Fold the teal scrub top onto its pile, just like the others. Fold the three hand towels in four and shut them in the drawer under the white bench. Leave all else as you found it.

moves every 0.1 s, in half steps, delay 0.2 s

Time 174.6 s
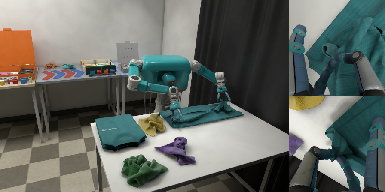C523 R567688593518587454593500537001t500493619i583500619m500507619r425500622e487629621 L671674652516590459407500464001t500507620i575500622m500493619r425500622e689659733

hold
L499498502
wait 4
Le494508495
Le483528487
Le470546480
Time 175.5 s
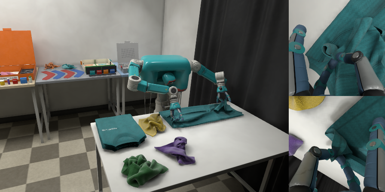C523 R567688593518587454593500537001t500493619i583500619m500507619r425500622e487629621 L671674652516590459407500464001t500507620i575500622m500493619r425500622e688660733

Le455564473
Le440584463
Le460550474
L502496501501498498500
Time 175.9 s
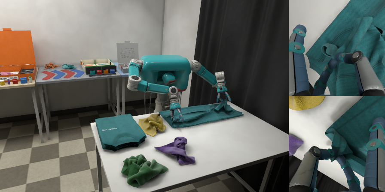C523 R567688593518587454593500537001t500493619i583500619m500507619r425500622e487629621 L671674652515590459407499464001t500507620i575500622m500493619r425500622e681670729

hold
hold
hold
R499496504491500495500 L493512512e503496522
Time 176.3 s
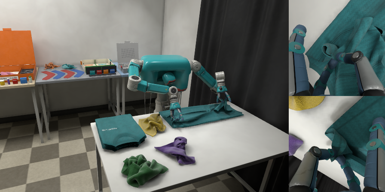C523 R567688593518587454593500537001t500493619i583500619m500507619r425500622e487629621 L671674652516590459407500463001t500507620i575500622m500493619r425500622e680672727

R497494508483500492500 L488526521502500501500e507490543
R494492511479500491500 L488534529e506484551
R497492510479500491500 L486534527502500501500e509482550
R497494510481500492500 L486534527504500501500e510478546
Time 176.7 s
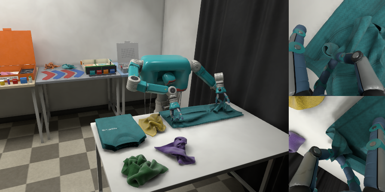C523 R566687594522581445593500537001t500493619i583500619m500507619r425500622e484630621 L670679655516590460407500463001t500507620i575500622m500493619r425500622e681670734

R497492508481500492500 L489530524e509476540
R498494506 L493518515502500501500e506486525
hold
L500498500
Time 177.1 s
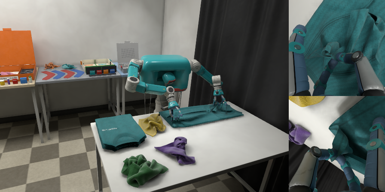C523 R566686596526572436593500537001t500493619i583500619m500507619r425500622e483631621 L667686660515591462407500463001t500507620i575500622m500493619r425500622e683666742

hold
hold
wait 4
R498502503506500502500
R497504508515500507500
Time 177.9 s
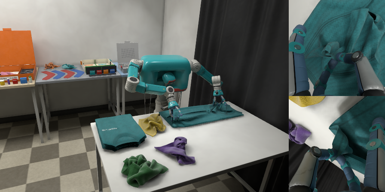C523 R566686596526572436593500537001t500493619i583500619m500507619r425500622e483631621 L667686660515591462407500463001t500507620i575500622m500493619r425500622e683666742

R495506509518500509500
R497504510519500508500 L500498503
R497502510519500508500
R495502509519500508500t500515490m500477482 Lt500483488r499500500
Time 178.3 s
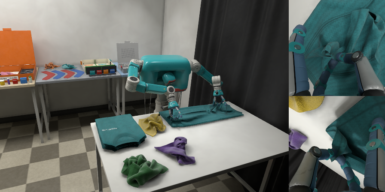C523 R565688598521582447593500537001t500493619i583500619m500507619r425500622e483630621 L667686660515591462407500463001t500507620i575500622m500493619r425500622e683666742

R497500508t500506495i504500497m500487490r494500497 L499496502t500493494i505500497m500513490r494500497
R498496506503500502500t500486502i507500495m500510501r486500492 Lt500513501i512500494m500489501r488500494
Rt500477504i512500491m500528504r485500491 Lt500524503i515500491m500472504r485500491
R499494504t500471504i512500491m500533505 L499496502t500529503i514500491m500467505r486500491
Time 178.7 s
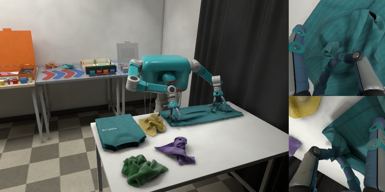C523 R564689599518586453593500537003t500491619i584500618m500507618r420500620e484629621 L667686660515591462407500463002t500509620i580500620m500494618r420500620e683666742

Rt500480502m500525503r489500492 L499496502t500520502m500476503r490500493
R498494503t500490500i505500495m500512500 L500494503r493500494
Rt500498500m500503500 Lt500502500i503500497
R499494504i502500498 L499496502i503500497m500499500r497500497
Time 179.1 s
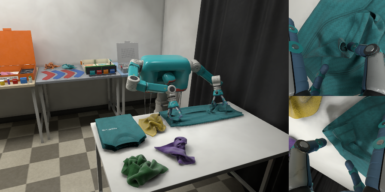C523 R564688600518586453593501537060t500463623i594500610m500536623r406500610e484629621 L667685660515591462407500463059t500537623i593500612m500464623r406500611e683666742

Ri502500498 L499496502i503500497r498500498
R499494504i502500498 Li502500498
L499496502i504500496
R498494503 L499496502
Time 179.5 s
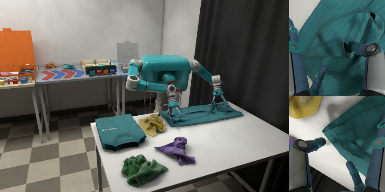C523 R564687600518586453593501537060t500464623i593500612m500537623r404500609e484629621 L667685660515591462407500463060t500537623i592500612m500463623r407500611e683666742

Ri502500498 L499494502r498500498
R499494504501502498500i504500496
R498490506504502501500 L500488500504502501500e512486491
R495486509507504501500 L500480497509506502500r498500498e524470478
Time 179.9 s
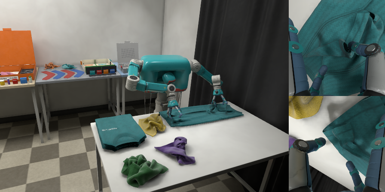C523 R564687601518587453593500537060t500464623i592500613m500537623r404500609e483628621 L667685660515591462407500463060t500537623i592500612m500463623r408500612e683665742

R492480514512506501500 L499472492513508503500e535452464
R490476520516510502500 L497466488518510503500r498500498e541440453
R488472521520512503500 L494464485520514503500r498500498e539434447
R486472525523516503500 L493470482520516503500e532434446
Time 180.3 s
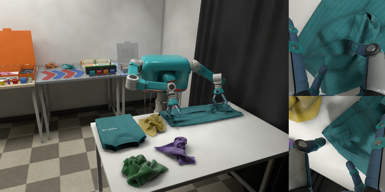C523 R562683604515590460595498532060t500464623i592500612m500537623r404500609e483626621 L667679659512595470405502468060t500537623i592500612m500463623r409500613e690656735

R483474522522518504500 L491474475518518503500r497500497e524438446
R483474522522520504500 L488476473516520505500e517446445
R483476522522520504500 L485480471515520504500e510454442
R483478522522520504500 L481482465515520504500e505462438
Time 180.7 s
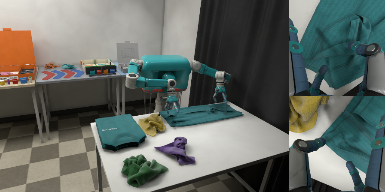C523 R558678609508597476598496517060t500464623i592500612m500537623r404500609e482624620 L664674653505599484401503483060t500537623i592500612m500463623r410500614e696643723

R483480522522520504500 L479484461515520504500e499472433
R481480521522520504500 L476486459513520503500e493478431
R482484519519518505500 L475490460513518503500e490482434
R484488518518516503500 L477492464512516501500e490486444
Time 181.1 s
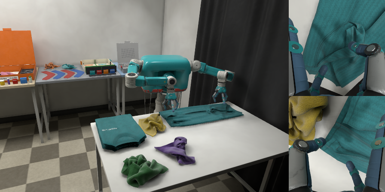C523 R555674614503599489600498504060t500464623i592500612m500537623r404500609e482623620 L660671646502600493400502496060t500537623i592500612m500463623r410500614e696636709

R487492513513512503500 L482496471509512502500e492486458
R491492508509508502500 L488496480504508501500e492490471
L495498491e497496488
L498498499
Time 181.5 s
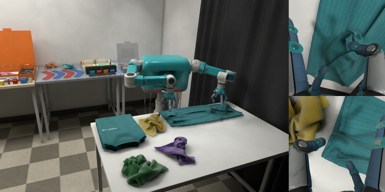C523 R552673617500600500600500494060t500464623i592500612m500537623r404500609e480623620 L656670639500600500400500506060t500537623i592500612m500463623r410500614e694633699

L499496502500500500500
R500496500500500500500 L499496502
R499498502
R498498506500504500500 L492498497500504500500
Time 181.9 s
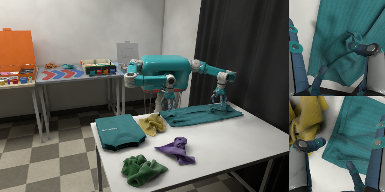C523 R552673616500600500600500494060t500464623i592500612m500537623r404500609e480623620 L656670639500600500400500506060t500537623i592500612m500463623r410500614e694633699

R496498512500510500500 L480498490500510500500e493494479
R494498518500518500500 L466498481500518500500e490488470
R492498524500522500500 L456496476500522500500e486484459
R491498528500528500500 L446496471499528502500e478486447
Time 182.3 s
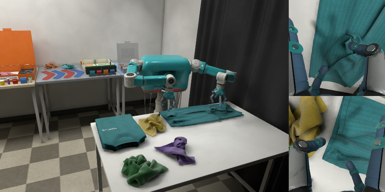C523 R551673619500600500599500487060t500464623i592500612m500537623r404500609e480623620 L652671637500600500401500513060t500537623i592500612m500463623r410500614e693632695

R491498531500532500500 L439498468499532502500e470496441
R491496531500532500500 L433498466500532500500e467494439
R491496528500532500500 L433498466500532500500e462490438
R490498525500532500500 L432496467500532500500
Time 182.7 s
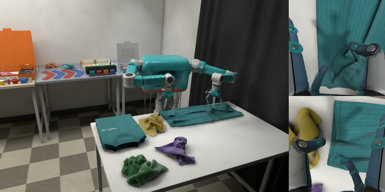C523 R549673625500600500593500463060t500464623i592500612m500537623r404500609e478624620 L638671628500600500407500538060t500537623i592500612m500463623r410500614e687630682

R493498525500532500500 L430496469500534500500
R493498525500532500500 L430496469499534502500
R493496522500534500500 L429498470497532500500
R494496521500534500500 L428498472498532499500
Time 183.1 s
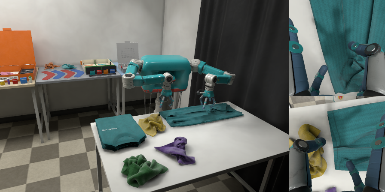C523 R548673630500600499581500441060t500464623i592500612m500537623r404500609e477625621 L623671621500600500419500559060t500537623i592500612m500463623r410500614e677630670

R495498519502532501500 L426496471500532500500
R496500515503528500500 L425498470500528500500
R496500515500526500500 L422500473500526500500
R497502513498522499500 L418504475499522502500
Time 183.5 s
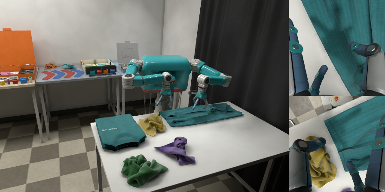C523 R547673633500600500567500426060t500464623i592500612m500537623r404500609e476626621 L609671615500600500433500574060t500537623i592500612m500463623r410500614e664631659

R499504514500520500500 L418506475499520502500
R499508512500520500500 L421512474500520500500
R497510510500518500500e497502500 L420514476500518500500
R497512510500518500500 L420518476497518500500
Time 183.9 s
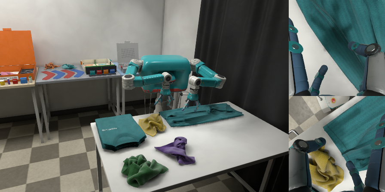C523 R546674636500600500554500416060t500464623i592500612m500537623r404500609e476627621 L592673609500600501446500584060t500537623i592500612m500463623r410500614e649631651

R500514510500520500500 L422522477497520500500
R501520508500520500500 L422526477500520500500
R502524507500518500500 L423528478500518500500
R502530507500512500500 L435534483499512502500
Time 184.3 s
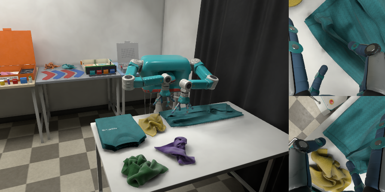C523 R546678637500600500542500409060t500464623i592500612m500537623r404500609e476629621 L575678603500600501458500591060t500537623i592500612m500463623r410500614e632632646

R502534507 L451536488
R502532504 L466532491
R500522503 L476522494
R500512503 L490510497
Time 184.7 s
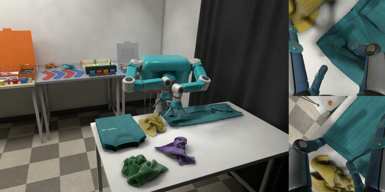C523 R547686638499600500537500407060t500464623i592500612m500537623r404500609e477633622 L563687600500600500463500593060t500537623i592500612m500463623r410500614e619634646

L497502500
hold
hold
R499506502 L500506500
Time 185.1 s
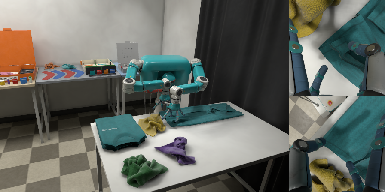C523 R547687638499600500537500407060t500464623i592500612m500537623r404500609e477634622 L562688599500600500463500593060t500537623i592500612m500463623r410500614e617634646

R497514500 L500516497
R497520500 L500520497
R497520500 L498520499
R499520502 L500520500
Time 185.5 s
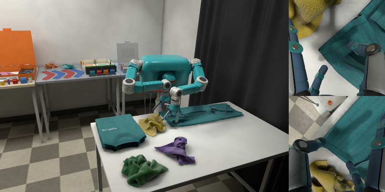C523 R546690638500600500537500407060t500464623i592500612m500537623r404500609e476636623 L562691599500600500463500593060t500537623i592500612m500463623r410500614e616636647

R500520500 L500520500
R500520500 L500520500
R500520503 L499520502
R500520503 L499520502
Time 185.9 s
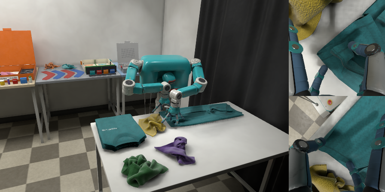C523 R546696638500600500537500407060t500464623i592500612m500537623r404500609e476639623 L562697598500600500463500593060t500537623i592500612m500463623r410500614e615638647

R499518502 L500518500
R499510502 L500510500
hold
R499502502
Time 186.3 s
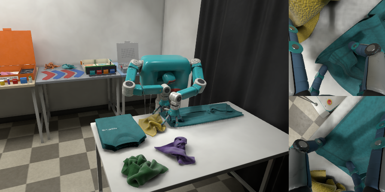C523 R546699638500600499537499407060t500464623i592500612m500537623r404500609e476641624 L562699598500600500463500593060t500537623i592500612m500463623r410500614e614640648

hold
Rt500504499m500495499 Lt500496499m500505499r494500495
Rt500512497i502500498m500484496r502500502 Lt500487497i502500498m500518496r496500497
Rt500519494i499500501m500474492r505500504 Lt500479494i499500501m500529490r499500499
Rt500517494i497500503m500476492r506500505 Lt500480493i497500503m500528489r504500503
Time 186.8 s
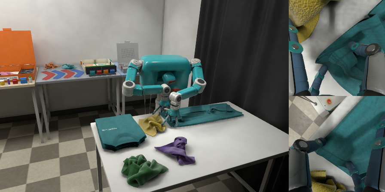C523 R546699638500600499537499407052t500468622i592500612m500533622r404500609e476641624 L562699598500600500463500593052t500533622i592500612m500468622r408500612e614640648

Rt500513496i496500503m500482494r505500504 Lt500486496i496500503m500518493r506500504
Rt500505500i496500503m500495500r505500504 Lt500496500i495500503m500503501r505500504
Rt500500502m500501503r503500502 Lt500501502i498500502m500497504r503500502
Rt500494504i503500498m500509505r499500499 Lt500506504i503500498m500490506r497500498
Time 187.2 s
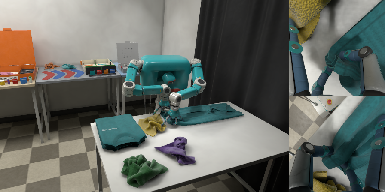C523 R546700638499600500537500407012t500485617i588500615m500510615r410500614e476641624 L562700598500600500463500593009t500514617i588500615m500492614r412500615e614640648

Rt500489504i505500496m500515506r494500495 Lt500511504i508500494m500484506r496500497
Rt500489504m500516505r493500494 Lt500512504m500483506r494500495
Rm500514504 L500498503t500523505i506500495m500497502r493500494
Rt500496501i503500497m500512503 Lt500528504i502500498m500516494r496500497
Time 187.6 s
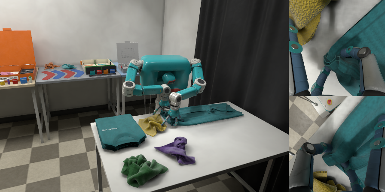C523 R546699638499600500537500407032t500475622i590500614m500520621r407500611e476641624 L562700598500600500463500593030t500522621i593500612m500478621r409500613e614640648

Rm500511503 Lt500498497i497500502m500545481r500500499
Ri504500497m500510503 Lt500495497i494500505m500534489r504500503
Rt500503499i506500495m500501501 Lt500487495m500525490r505500504
Rt500509497i505500496m500490497r502500502 Lt500497499i495500504m500507501r505500504
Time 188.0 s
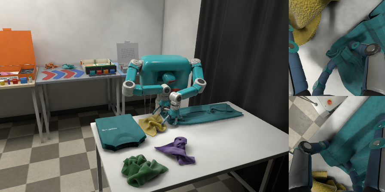C523 R546699638500600500537500407043t500472623i591500613m500528622r404500609e476641624 L562700598500600500463499593007t500530621i591500613m500509612r410500613e614640648

Rt500502499i504500496m500499500r499500500 Lt500501501i495500504m500501507r506500504
Rt500507498i501500499m500489497r502500502 Lt500503502i495500503m500498509
Rt500496502i502500498m500504502r499500499 Lt500503501i498500502m500497506
Rt500500501i502500498m500499501 Lt500503501i500500499m500497503r502500501
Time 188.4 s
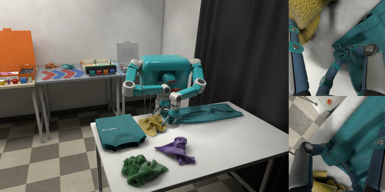C523 R546699638500600500537500407032t500477621i594500611m500522621r404500609e476641624 L562700598500600500463500593005t500530621i587500616m500511618r414500617e614640648

Rt500504499i499500500m500495499r501500501 Lt500496500i500500499m500506497
Rt500505499i497500503m500497500r504500503 Lt500488497i499500500m500518486
Rt500503499m500499500 Lt500481493i495500503m500527475r503500502
Rt500500501 Lt500484494m500520482r505500503
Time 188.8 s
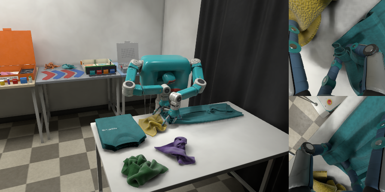C523 R546699638500600500537500407025t500480621i591500613m500518620r407500612e476641624 L562700598500600500463500593003t500529621i585500616m500512619r416500617e614640648

Rt500501500m500499500r503500502 Lt500485495i497500502m500514488r503500502
Ri499500501r504500503 Lt500488498i505500497m500495500r496500497
Rm500499501r505500503 Lt500493501i512500492m500472506r490500493
Rm500501501 Lt500495501i513500491m500466506r487500490
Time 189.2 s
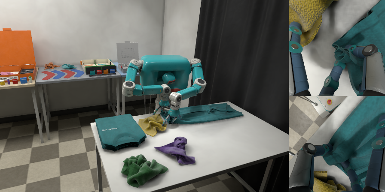C523 R546699638499600500537500407023t500481622i590500614m500518620r411500614e476641624 L562699598500600500463500593001t500528622i583500618m500514618r417500618e614640648

Rt500499501i501500499m500502502r502500501 Lt500497501i510500492m500466503
Ri502500498r498500499 Lm500474501
Ri503500497m500503502r496500498 Lm500488500
Rr496500497 Lt500500501i503500497m500496500
